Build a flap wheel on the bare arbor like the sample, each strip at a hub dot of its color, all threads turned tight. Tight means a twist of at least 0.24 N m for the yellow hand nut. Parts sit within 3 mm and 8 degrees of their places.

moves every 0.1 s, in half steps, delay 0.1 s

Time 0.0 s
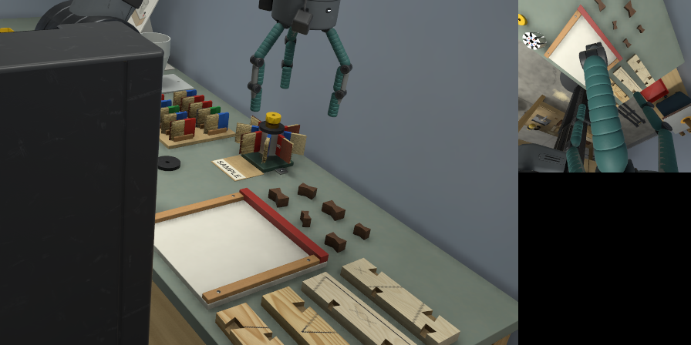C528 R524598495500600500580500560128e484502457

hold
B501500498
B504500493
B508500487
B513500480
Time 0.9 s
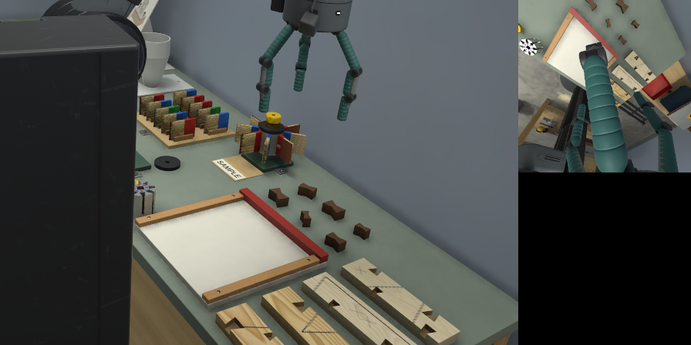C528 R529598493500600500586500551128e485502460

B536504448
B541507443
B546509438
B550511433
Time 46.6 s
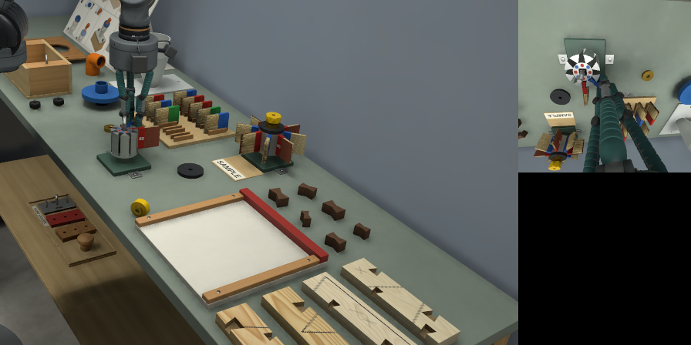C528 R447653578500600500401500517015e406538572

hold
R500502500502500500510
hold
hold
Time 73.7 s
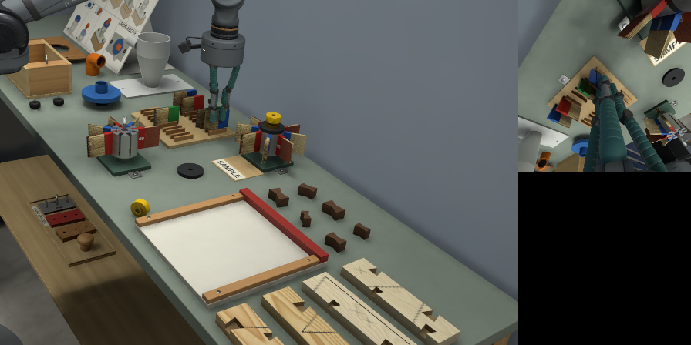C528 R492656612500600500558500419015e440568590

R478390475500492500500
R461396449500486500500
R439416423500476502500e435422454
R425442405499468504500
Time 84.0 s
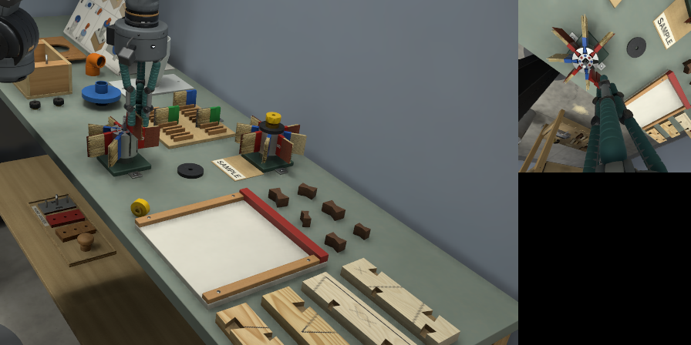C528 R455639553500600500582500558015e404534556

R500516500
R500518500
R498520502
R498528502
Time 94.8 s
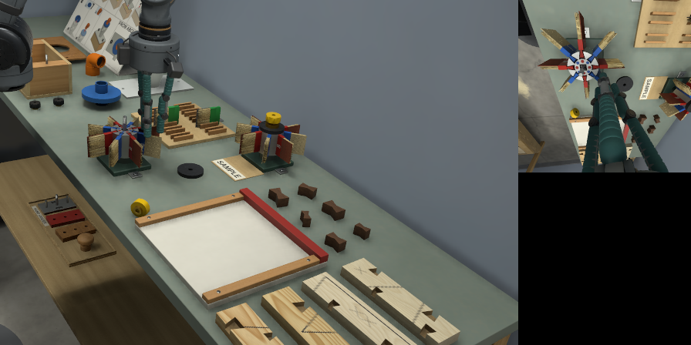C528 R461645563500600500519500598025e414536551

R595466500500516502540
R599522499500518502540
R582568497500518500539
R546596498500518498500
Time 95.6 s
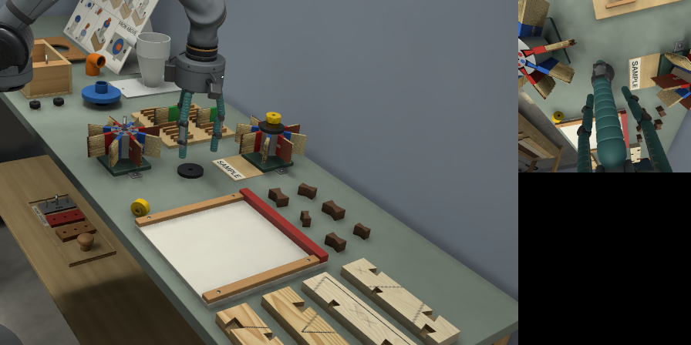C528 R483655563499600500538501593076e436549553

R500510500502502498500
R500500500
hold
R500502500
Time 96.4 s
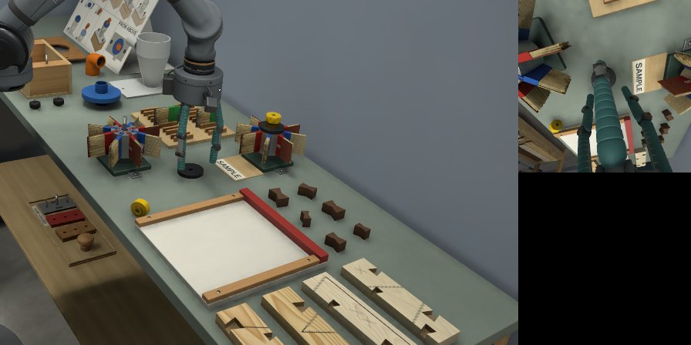C528 R483662563500600500541500591076e438551554

R502526500
R500516500498500500473
R500508500
R500504500
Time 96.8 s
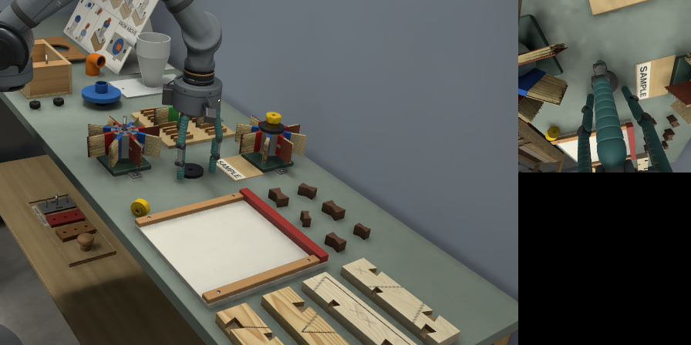C528 R483668563500600500541500591076e441553554

hold
hold
hold
hold
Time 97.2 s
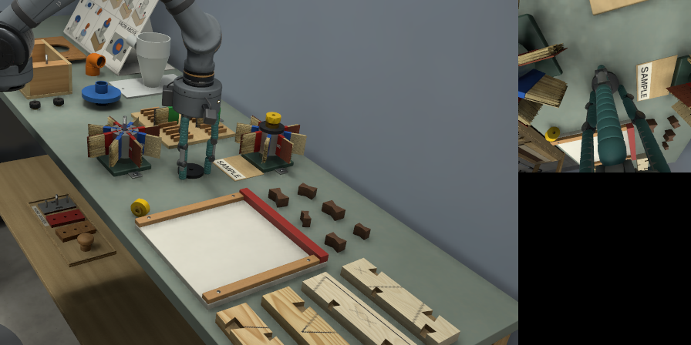C528 R483668563500600500541501591055e441554555

hold
R500500500500500500493
R500500500500500500504
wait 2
R500470500
R498436500
R486400500
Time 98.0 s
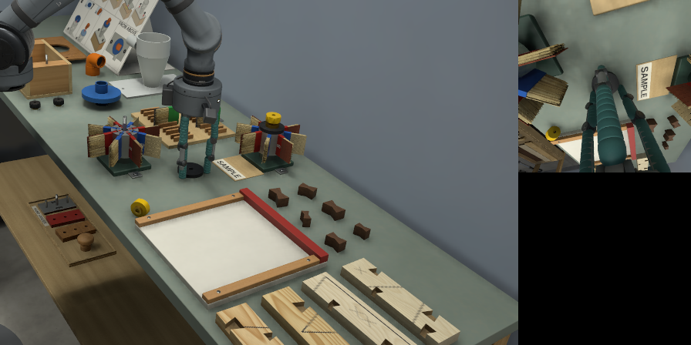C528 R483666563500600500541501591055e440553554

R468382500500500500500
R436390502
R406412504
R380450506
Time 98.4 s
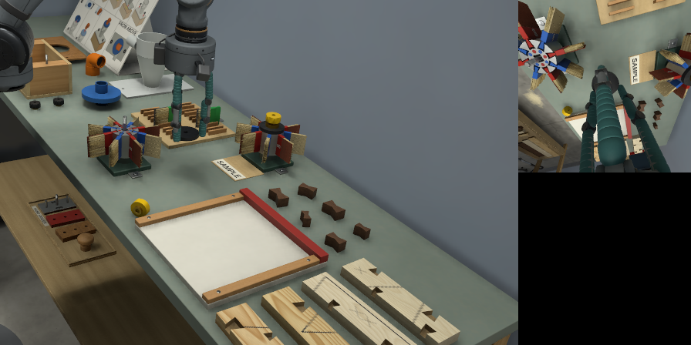C528 R476643563501600500541499591055e424541552

R370482505
R389500502
R422502502
R458504502
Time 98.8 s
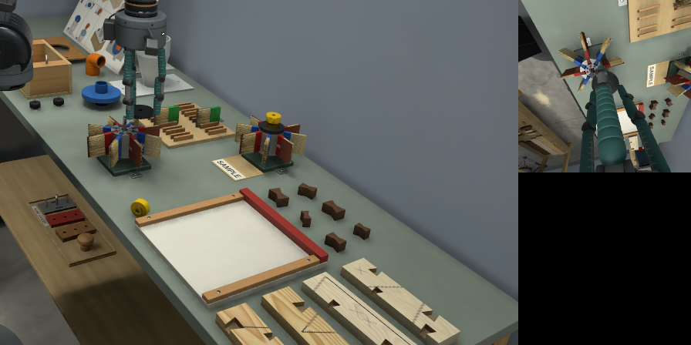C528 R451637564502600500541499591055e401533549

hold
R498502500
R500500500
hold
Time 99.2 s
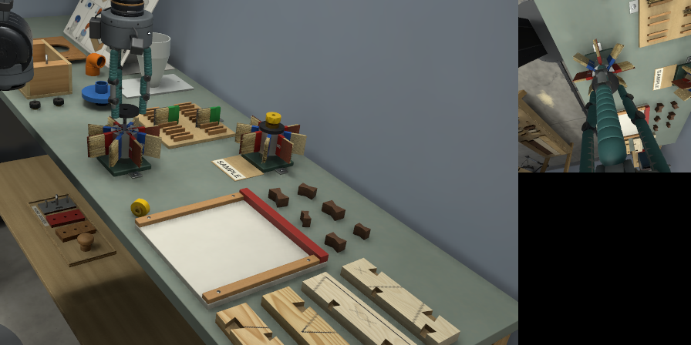C528 R446637564500600500541500591055e398533549

R500504502
R500508502
R500512500
R500512500
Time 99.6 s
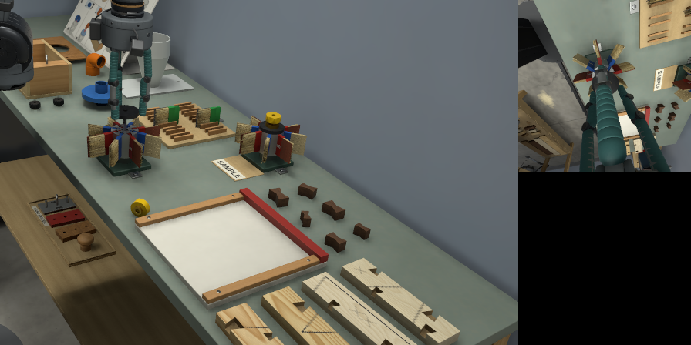C528 R446638564500600500541500591055e398533549

R500516500
R500522500
R500528500
R500530500
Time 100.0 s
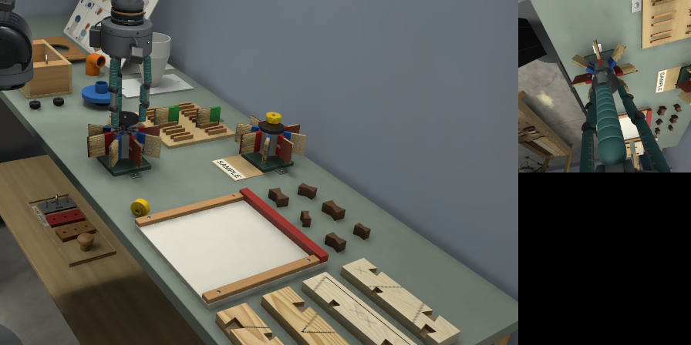C528 R446642564500600500541500591055e400533550

R500524500
R500518502
R500510502
hold
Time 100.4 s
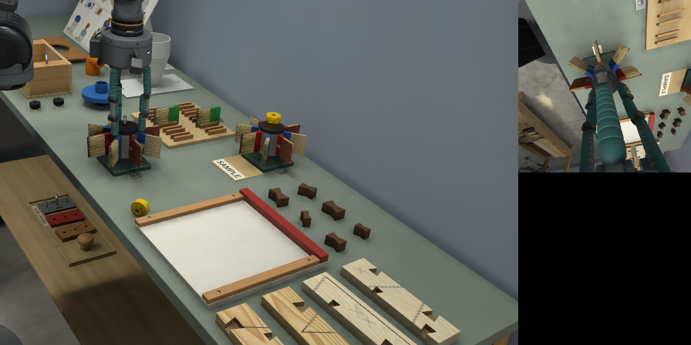C528 R446647564500600499541500591055e404534551

hold
R500500502500500500511
hold
hold
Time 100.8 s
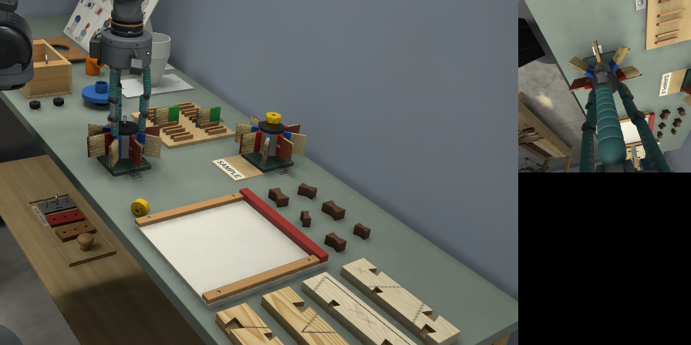C528 R446647564500600500541500591055e404534551

hold
R500496498
R500476498
R497454506
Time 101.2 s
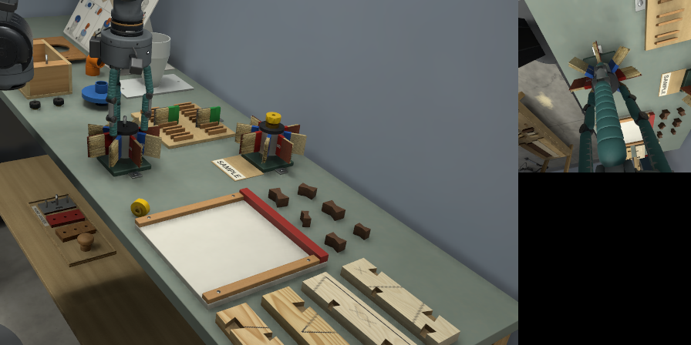C528 R446647564500600500541500591066e404534551

R483450543
R471460583500500500484
R460480612
R455500621
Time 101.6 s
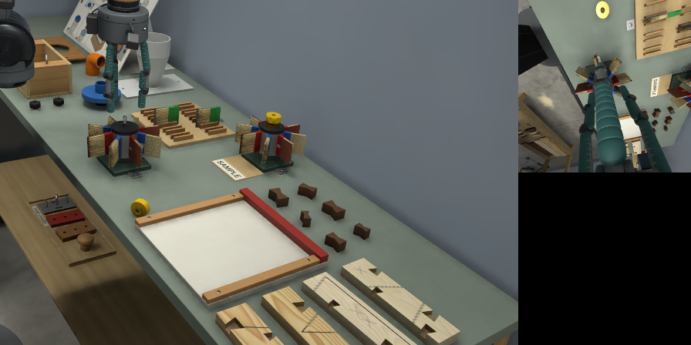C528 R443638573501600500541500591066e396533553

R457522617
R460544608
R469576585
R478596559
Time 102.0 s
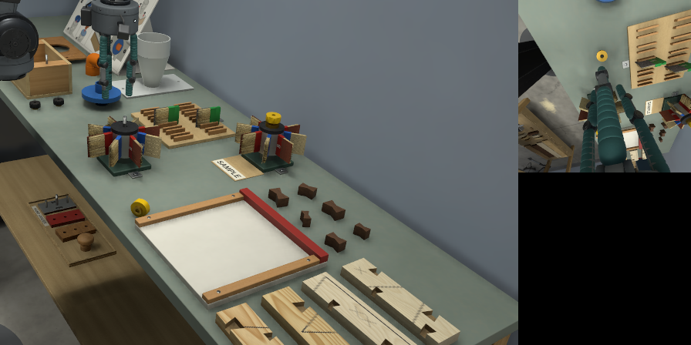C528 R433644600500600499541501591050e396534567

R488588530
R497564508
R500534498
hold
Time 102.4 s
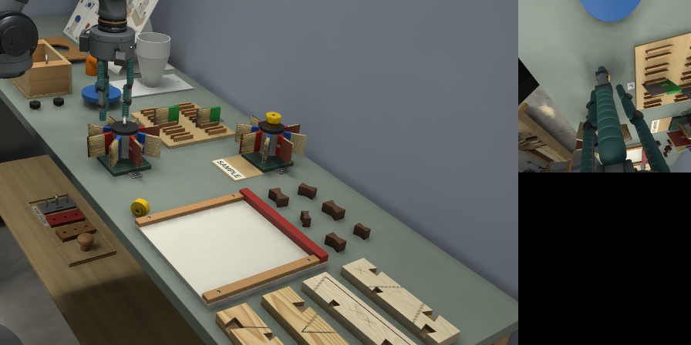C528 R430660606500600499541501591050e405538581

hold
hold
R500508498
R499516496
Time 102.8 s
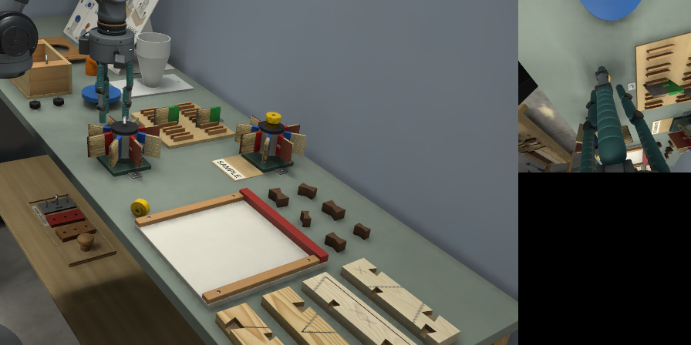C528 R430661605500600500541500591050e406538582

R500526498
R502530500
R500526500
R500518500500500500473
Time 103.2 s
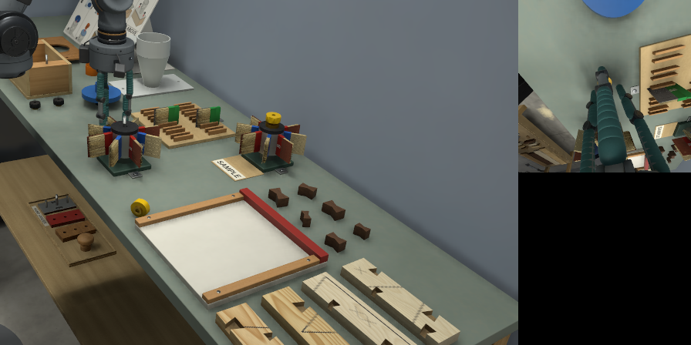C528 R430666605500600500541500591050e409540584

hold
R500504500
hold
hold
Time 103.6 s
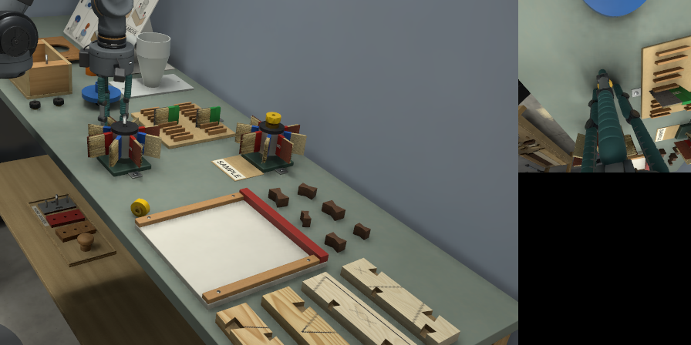C528 R430668605500600500541500591034e411542586

hold
hold
R500500500500500500493
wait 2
R500474500
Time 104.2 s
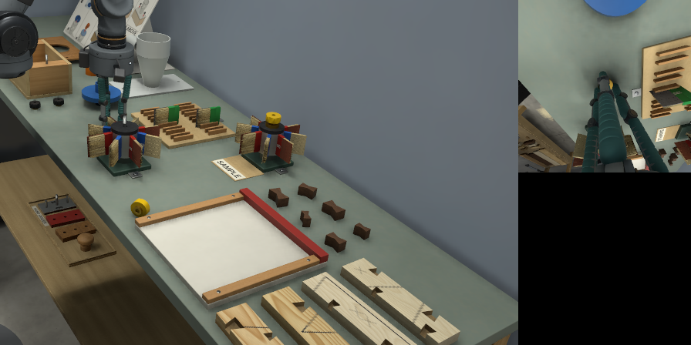C528 R430668605500600500541500591030e411542586

R502446498
R505414489
R507394477e436468430
R516392455e441474421
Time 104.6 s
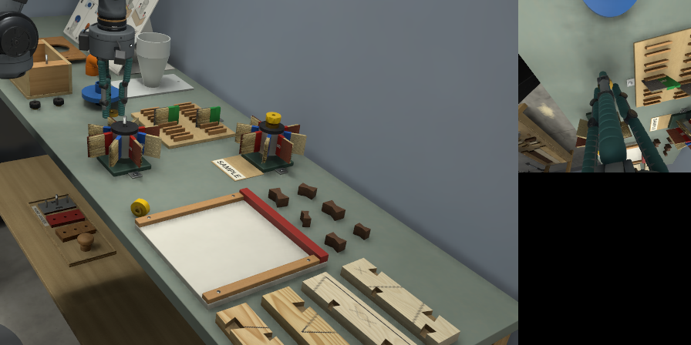C528 R431655604501600500541500591030e404537579

R525408432e457484421
R538438406e480492426
R544468389e498496436
R545488383e509498442
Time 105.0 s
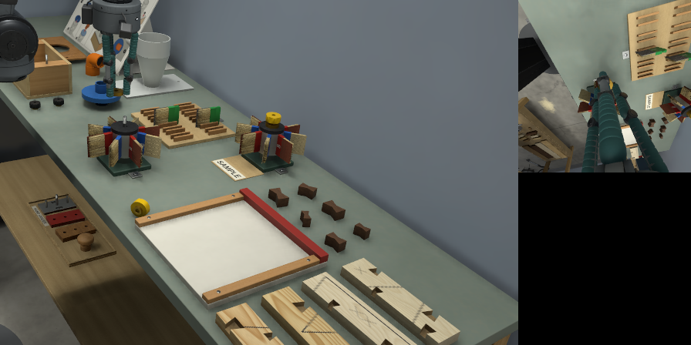C528 R437638588500600500541499591030e394533562

R542496388e514500450
R533500411e513500462
R522500439e511500476
R512500470e505500489
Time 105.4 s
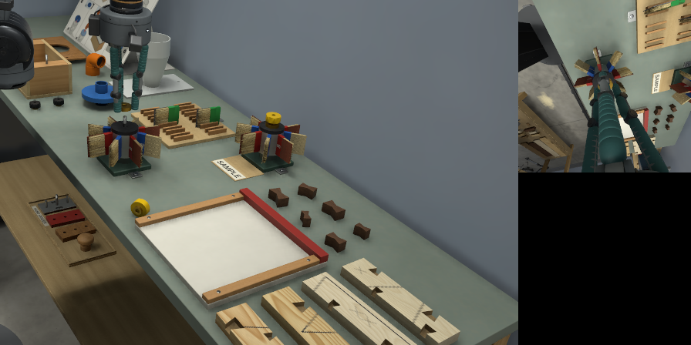C528 R445637566500600501541500591030e397533550

Re502502498
R500500500
hold
hold
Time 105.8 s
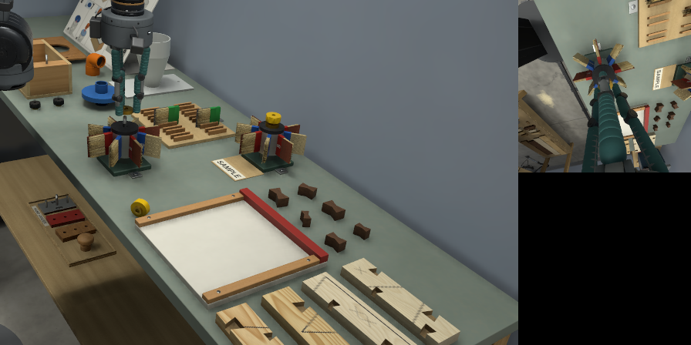C528 R446637564500600500541500591030e397533549

R500504500
R498508502
R498512502
R500512500
R500514500
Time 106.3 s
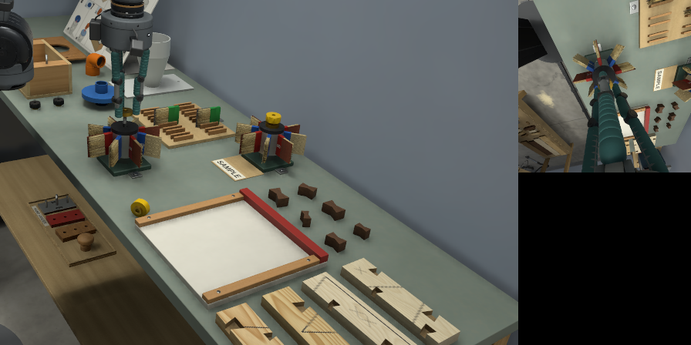C528 R446638564500600500541500591030e398533549

R500516500
R500520500
R500522500
R500518500
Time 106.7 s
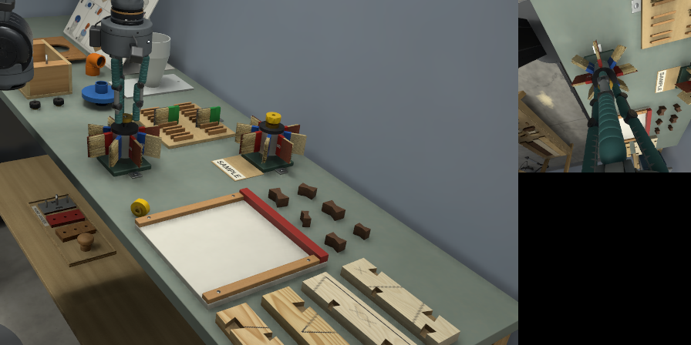C528 R446641564500600500541500591030e400533550

R500514500
hold
hold
hold
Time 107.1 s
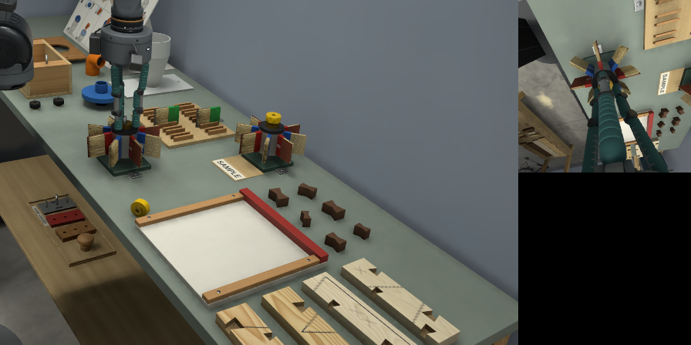C528 R446645564500600500541500591030e402534551

R500500500500500500510
hold
hold
hold
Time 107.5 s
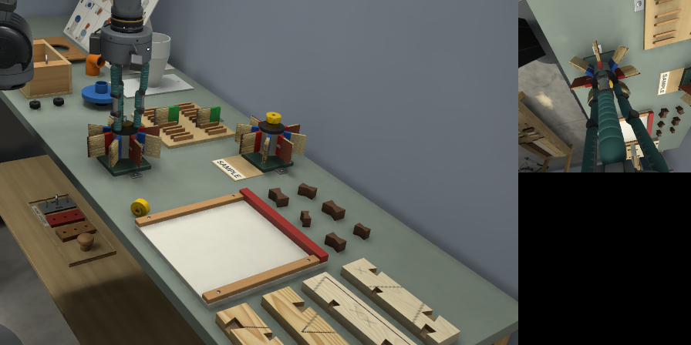C528 R446645564500600500541500591039e402534551

R500488500
R500464500
R505454489500504500513
R510460472500514500500
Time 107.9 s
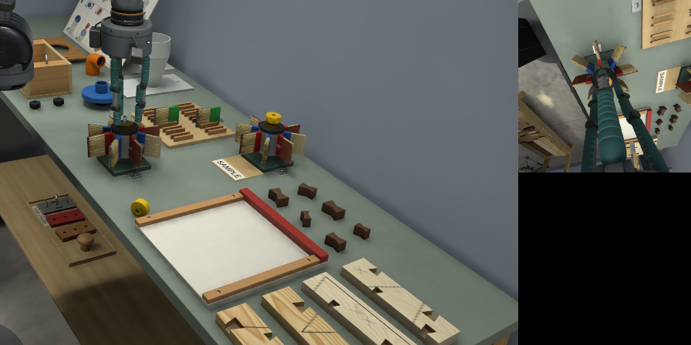C528 R446640564500600500541500591040e400533550

R518474455500532502500
R523486447500554502500
R523494445500574500500
R523498443500590498500
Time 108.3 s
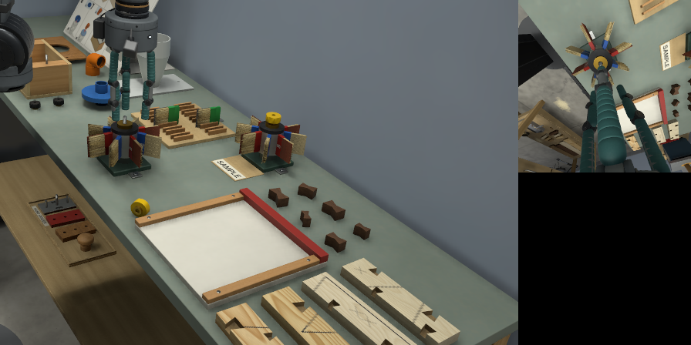C528 R450635554499600500567500575053e399533546

R523500443500600500500
R523500443500604500500
R523502443498604500500
R523502445498604500500
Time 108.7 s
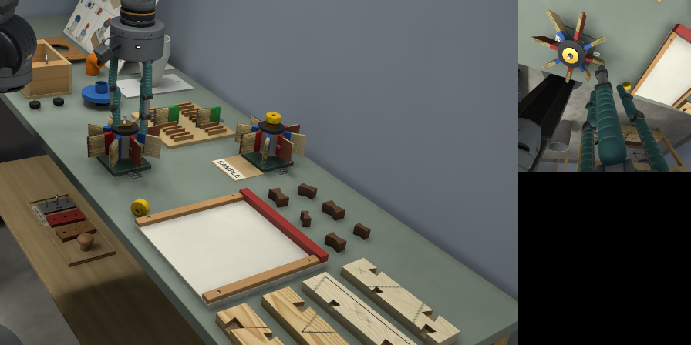C528 R455635542500600501600500510053e402534544

R523504445498604500500
R523508443498604498500
R521516445498604498500
R520524449500604500500
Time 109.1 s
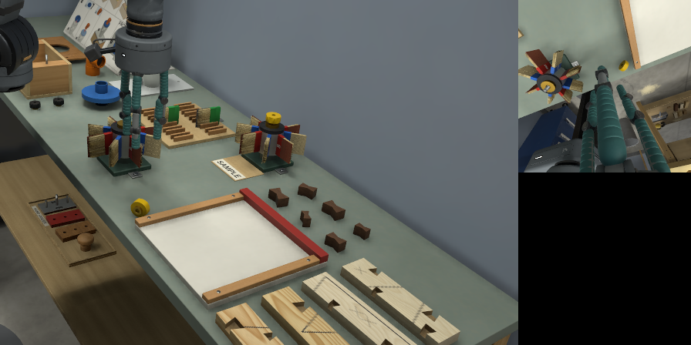C528 R460637530500600500578500437053e408535541

R518534455500604500500
R517542461498604498500
R512550470498596498500
R509554479498584498500
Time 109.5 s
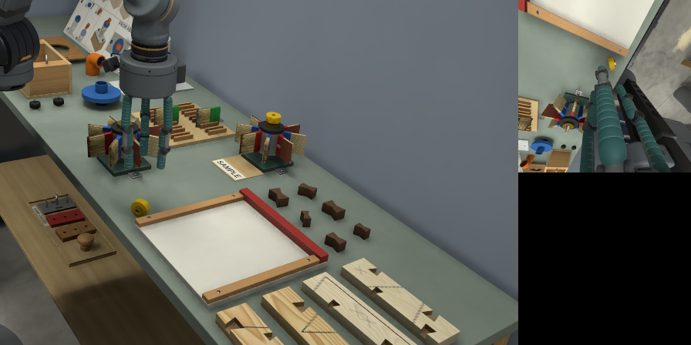C528 R464645521500600501511501401053e416538537

R506556487498564498500
R503552494500542500500
R500536498500522500500
R500516500500508498500
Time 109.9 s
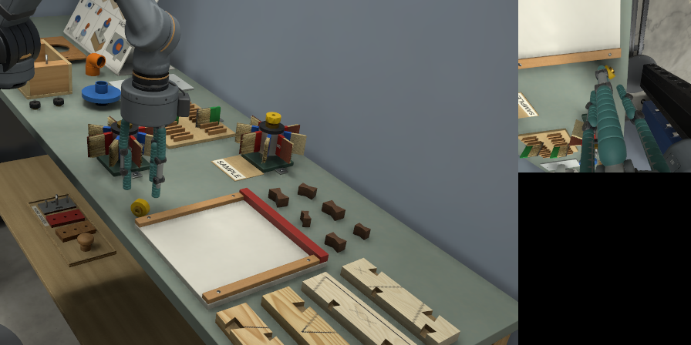C528 R465656518499600501470500405053e424543534

hold
hold
R501508504
R501518506
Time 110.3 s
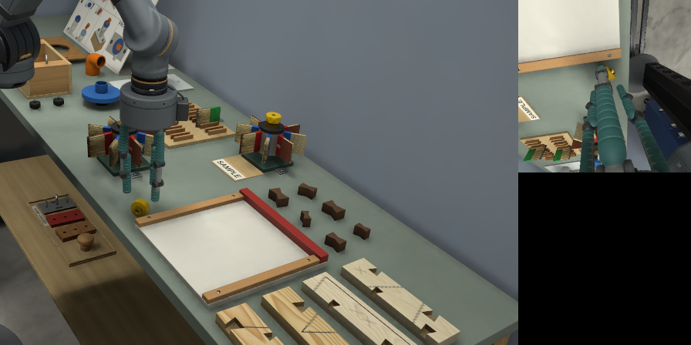C528 R465657518500600500468500405053e425543534

R499528506
R498534502
R500530500
R502518498500498500494
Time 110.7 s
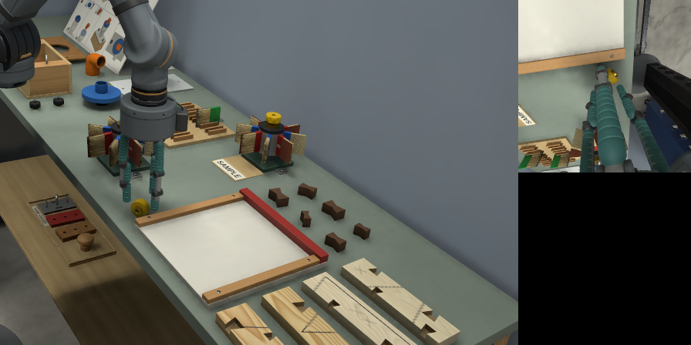C528 R465664519500600500468500405053e428545534

R499508496
R499502494
R497500494
R499500496500502500491
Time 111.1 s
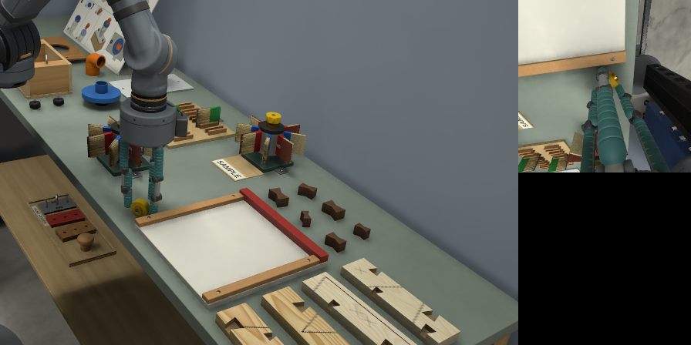C528 R465665518500600500469500405047e429547533

hold
R500502498
hold
hold
R500496500
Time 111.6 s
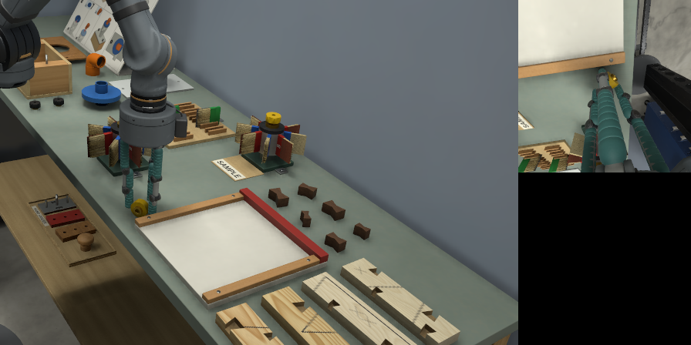C528 R465665518500600500468500405041e429547532

R500490500504500499507
R500484502512498496500
R498482502519500493500
R499484504527500490500
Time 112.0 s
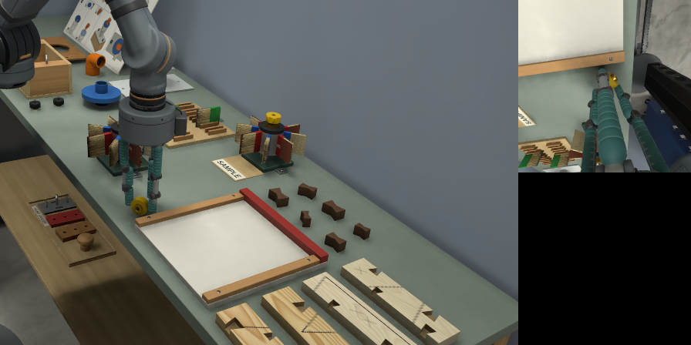C528 R465663518501600504469504405041e428546531

R499488506533500490500
R499490510537500487500
R500492514537500487500
R500494516537500487500
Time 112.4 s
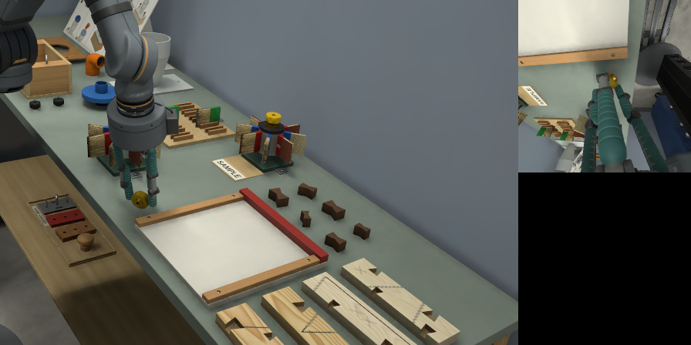C528 R464661519508596526470527409041e425545521

R500498516535500489500
R500500514535500489500
R500500516535500487500
R500498516535500487500
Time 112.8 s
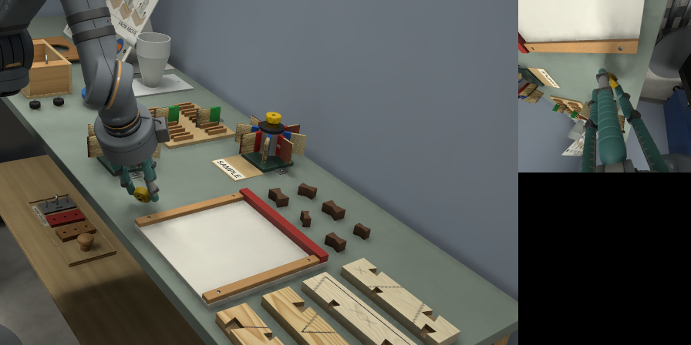C528 R464660523516585550473552419041e426549508

R500498516535500487500
R500500514535500487500
R500502512535500489500
R497504510535500489500
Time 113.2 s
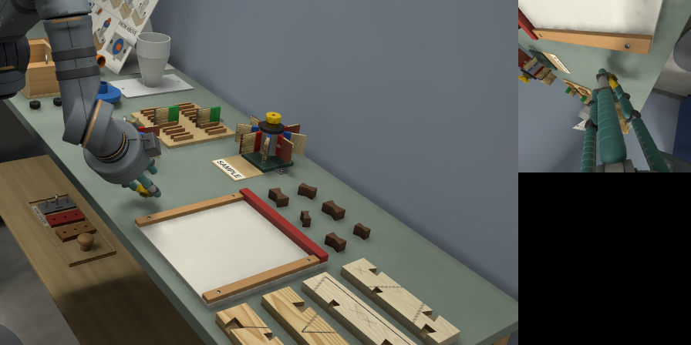C528 R464660526523568570479573435041e427557495

R499504508535500487500
R499504504533502488500
R498506502531502490500
R498508500523500493500
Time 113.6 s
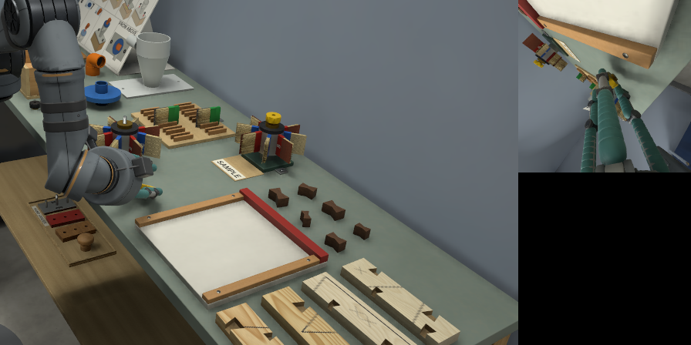C528 R464660528528546584486589456041e430571481

R500506500513500494500
R500504500506500497500
hold
hold
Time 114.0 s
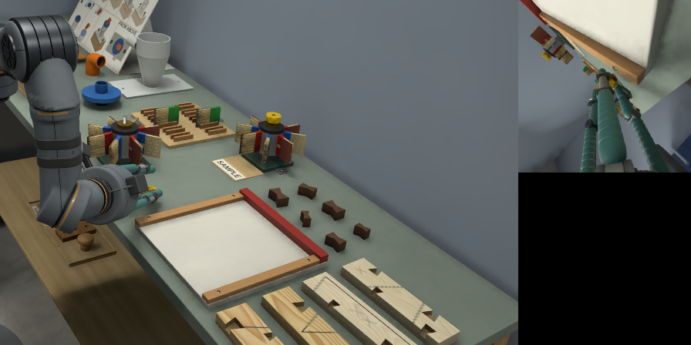C528 R464662528530534589490594467041e430580475

hold
R500504500
R500510500
R500512500
